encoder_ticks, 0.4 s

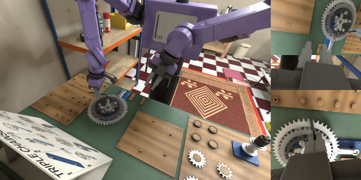R joints 128 24 21 107 -48 -51 135, 475 -253 90, -2 -10 -99, -96 -28 5, 4. L joints 126 30 57 121 -61 -52 98, 426 -2 223, 15 -31 -94, 4 -95 32, 22. Torso joints 818. Base. Camera 840 98 546, -70 -28 -65, -43 90 8
3506,2317,2286,3266,1501,1466,3588,4,3482,2392,2699,3424,1357,1453,3163,22,818,0,0,2048

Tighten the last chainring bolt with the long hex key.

3499,2322,2295,3263,1510,1446,3556,0,3489,2392,2700,3433,1354,1454,3173,22,818,0,0,2048
